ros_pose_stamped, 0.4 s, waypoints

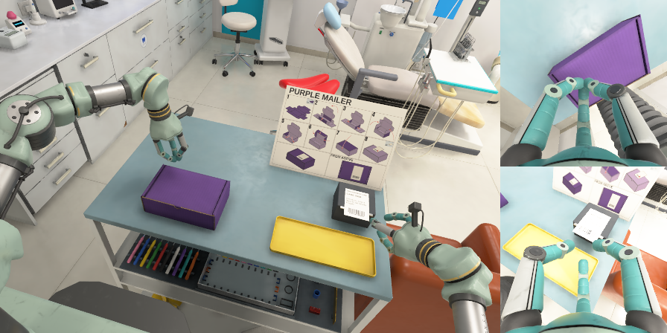R 559 -533 159, 75 40 -53, 21 -90 -38, 32, tips 0 -24 146, 21 12 147, -21 12 147. L 627 83 158, 3 -19 -98, -1 -98 19, 0, tips 0 7 147, 6 -4 148, -6 -4 148. Base. Camera -13 -258 809, 71 12 -69, 25 -97 9
right_pose: {position: {x: 0.5587, y: -0.5325, z: 0.1594}, orientation: {x: -0.875, y: -0.011, z: -0.429, w: 0.224}}
right_gripper: {position: 0.0319}
right_thumb: {thumb_x: 0.0000, thumb_y: -0.0241, thumb_z: 0.1465}
right_index: {index_x: 0.0209, index_y: 0.0116, index_z: 0.1466}
right_middle: {middle_x: -0.0208, middle_y: 0.0115, middle_z: 0.1466}
left_pose: {position: {x: 0.6266, y: 0.0831, z: 0.1578}, orientation: {x: 0.995, y: -0.003, z: 0.016, w: 0.096}}
left_gripper: {position: 0.0000}
left_thumb: {thumb_x: 0.0000, thumb_y: 0.0074, thumb_z: 0.1471}
left_index: {index_x: 0.0064, index_y: -0.0036, index_z: 0.1475}
left_middle: {middle_x: -0.0062, middle_y: -0.0036, middle_z: 0.1476}
base: {forward: 0.0000, left: 0.0000, turn_left: 0.000}

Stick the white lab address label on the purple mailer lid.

right_pose: {position: {x: 0.5975, y: -0.5177, z: 0.0974}, orientation: {x: -0.780, y: 0.009, z: -0.545, w: 0.306}}
right_gripper: {position: 0.0323}
right_thumb: {thumb_x: 0.0000, thumb_y: -0.0237, thumb_z: 0.1471}
right_index: {index_x: 0.0212, index_y: 0.0117, index_z: 0.1467}
right_middle: {middle_x: -0.0212, middle_y: 0.0116, middle_z: 0.1467}
left_pose: {position: {x: 0.6265, y: 0.0828, z: 0.1579}, orientation: {x: 0.995, y: -0.003, z: 0.016, w: 0.096}}
left_thumb: {thumb_x: 0.0000, thumb_y: 0.0021, thumb_z: 0.1446}
left_index: {index_x: -0.0002, index_y: 0.0001, index_z: 0.1441}
left_middle: {middle_x: -0.0002, middle_y: 0.0004, middle_z: 0.1446}
